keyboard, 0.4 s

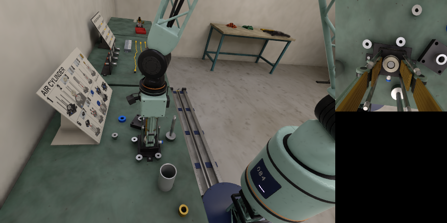R -13 525 448, 0 100 0, -15 0 99, 52. Camera 1433, 8 64 76, 99 -12 0

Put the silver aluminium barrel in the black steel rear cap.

> r24
